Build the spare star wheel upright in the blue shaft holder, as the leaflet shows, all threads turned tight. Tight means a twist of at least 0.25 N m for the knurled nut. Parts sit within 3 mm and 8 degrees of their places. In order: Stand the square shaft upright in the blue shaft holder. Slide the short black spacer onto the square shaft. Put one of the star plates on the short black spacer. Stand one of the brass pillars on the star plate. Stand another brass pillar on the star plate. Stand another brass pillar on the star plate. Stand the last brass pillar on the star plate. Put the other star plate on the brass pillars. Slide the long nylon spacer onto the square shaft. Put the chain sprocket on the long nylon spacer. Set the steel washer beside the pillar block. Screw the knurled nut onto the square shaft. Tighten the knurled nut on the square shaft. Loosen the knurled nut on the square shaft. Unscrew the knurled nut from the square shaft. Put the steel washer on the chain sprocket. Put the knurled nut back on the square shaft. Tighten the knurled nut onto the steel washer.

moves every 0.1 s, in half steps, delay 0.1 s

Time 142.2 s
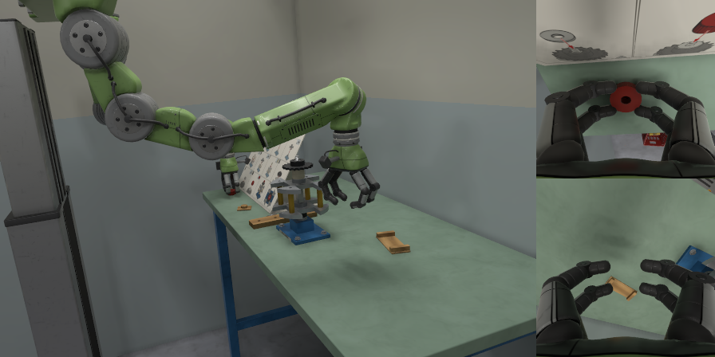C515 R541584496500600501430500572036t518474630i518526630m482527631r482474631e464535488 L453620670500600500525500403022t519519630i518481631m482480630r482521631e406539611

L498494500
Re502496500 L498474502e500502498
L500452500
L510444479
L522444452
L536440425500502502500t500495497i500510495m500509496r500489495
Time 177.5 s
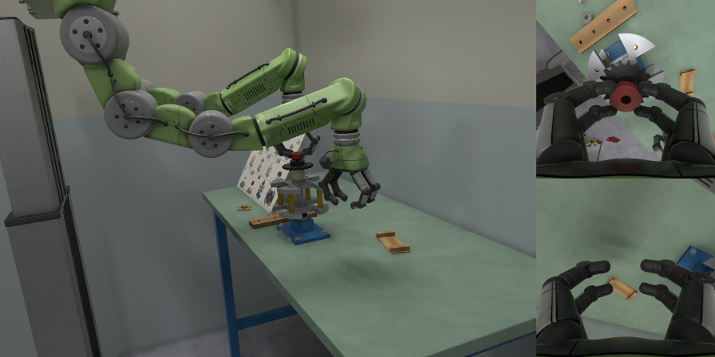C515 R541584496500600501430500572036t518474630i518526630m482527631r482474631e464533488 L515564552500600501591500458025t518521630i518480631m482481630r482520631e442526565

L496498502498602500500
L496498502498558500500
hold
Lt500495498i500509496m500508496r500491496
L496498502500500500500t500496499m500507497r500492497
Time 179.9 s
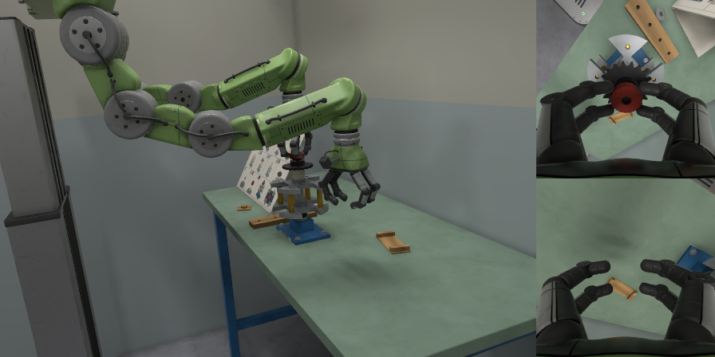C515 R541584496500600501430500572036t518474630i518526630m482527631r482474631e464533488 L514564552500600501522499597026t518521631i518479631m482479631r482522631e440517565

L496498500500446500500t500502500i500505500m500505500
Li500506499m500500499
Lt500500499i500503499m500504498r500496499
Lt500496497i500505496m500507496r500492497
Lt500495498i500506496m500508497r500491497
hold
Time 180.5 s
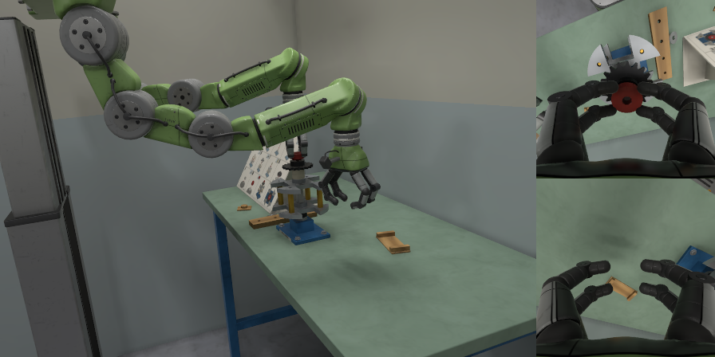C515 R541585496500600501430499572036t518474630i518526630m482527631r482474631e464533488 L514564551499600501499499600022t518521630i518483631m482480631r482522630e440516565

hold
Lm500508496
L496498502500512500500
L496498504500552500500i500507496
L496498504500588500500
L496498504500602500500t500496498i500508496m500510496r500490496
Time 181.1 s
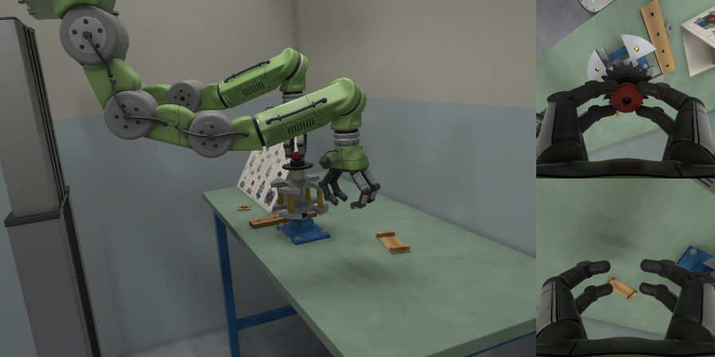C515 R541585496500600501430499572036t518474630i518526630m482527631r482474631e464533488 L514564552500600501534499594022t518521630i518483631m482480631r482522631e440518565

L496498502500604500500t500495497i500509495m500511495r500489495
L498498502500602500500i500510494
L498498502500604500500
L496498502500604500500
L496498502500604500500
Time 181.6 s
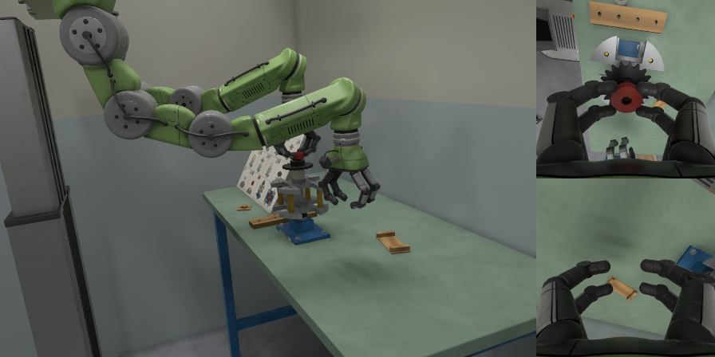C515 R541584496500600501430500572036t518474630i518526630m482527631r482474631e464533488 L514564552501600501597499524022t518521630i518483631m482480631r482522630e440522565

L498498502500604500500
Re504496500 L496498500500604500500e510518501
L496498500500602500500
L496498502500604500500
L498498502500604500500
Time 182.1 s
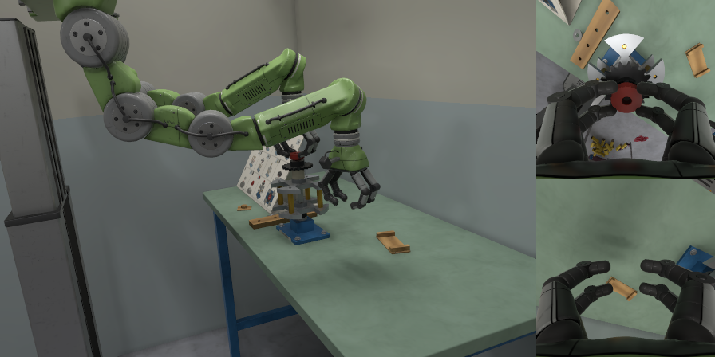C515 R541585496500600501430500572036t518474630i518526630m482527631r482474631e464533488 L514564552501600500574499432022t518521630i518483631m482480631r482522630e441526565

L496498500500590500500
L496498500500550500500
hold
L496498502500502500500
hold
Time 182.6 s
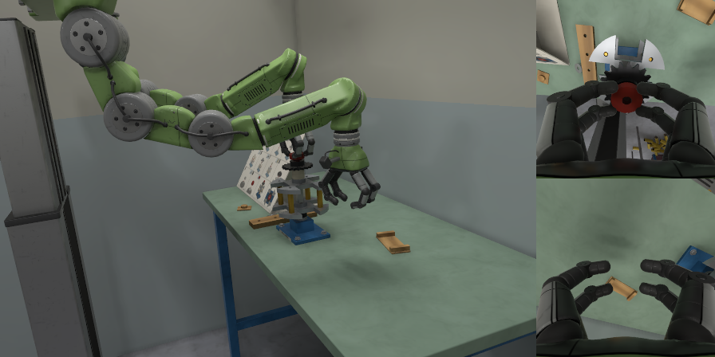C515 R541584496500600501430500572036t518474630i518526630m482527631r482474631e464533488 L515564552500600500539499408022t518521630i518483630m482480631r482522630e442527565

hold
Lt500497499i500506497m500508497r500492497
L494498500500502498500t500499499i500502499m500502499r500498499
L494498500500500498500t500501500i500499500m500499500r500501500
L496498500500490500500t500502500i500498500m500498500r500502500
L496498502500452500500t500503500i500497500m500497500r500503500
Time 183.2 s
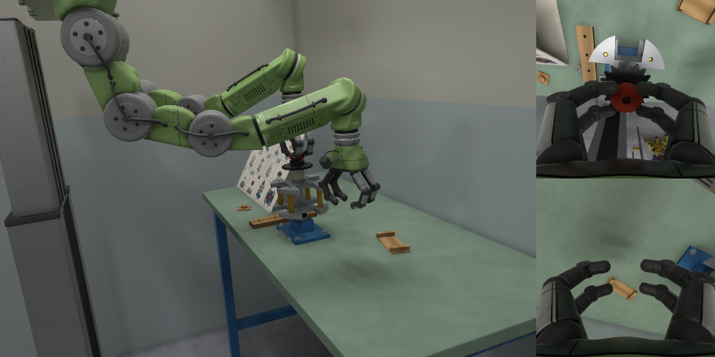C515 R541585496500600501430500572036t518474630i518526630m482527631r482474631e464533488 L515564552501600500540499408023t518521630i518482631m482479631r482523630e442528565

L496498502500412500500t500503500m500497500
L494498502500394500500i500498500r500501500
L496496502500392500500r500499500
L496498502500392500500i500497500r500499500e498488500
L496498502500390500500i500497500
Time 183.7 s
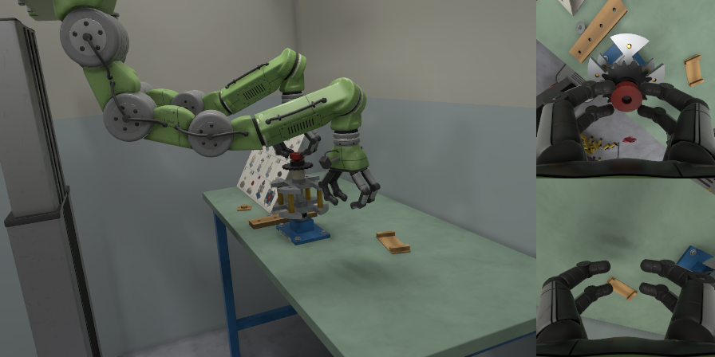C515 R541584496500600501430499572036t518474630i518526630m482527631r482474631e464533488 L514564552501600500595499470030t518525630i518479631m482476631r482524630e441524565

L496498500500390500500t500499501
L498498500500392500500
L496498500500392500500e498486500
L496498502500392500500t500497500i500503500m500503500r500497500
L496500502500390500500t500495500i500505500m500505500r500495500
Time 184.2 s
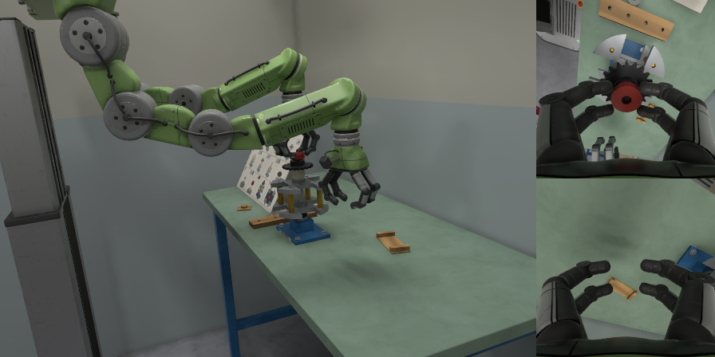C515 R541584496500600501430499572036t518474630i518526630m482527631r482474631e464533488 L514564552500600501567499574031t518523631i518476631m482477631r482524630e440520565

L498498500500398498500i500505500m500505500
L498498502500438498500t500497500i500505500m500505500r500501500
L496498502498478500500t500501499i500501499m500502499r500498499
Lt500498498i500505497m500506497r500494497
Lt500496497i500507496m500508496r500491496
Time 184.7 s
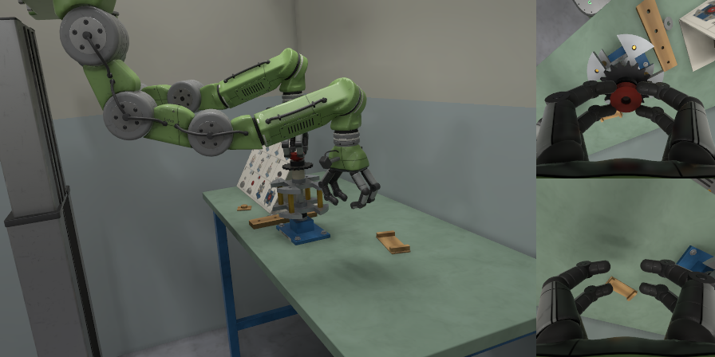C515 R541585496500600501430499572036t518474630i518526630m482527631r482474631e464533488 L514564552500600500523500597024t518521630i518481630m482480631r482522630e439517565

Li500506497
hold
Lt500497498m500508496
hold
L496498502500508500500
L496498502500546500500
Re504496500 L496498502500588500500t500496498i500507497m500509495r500490496e506520498
L496498502500606500500m500510495r500489496
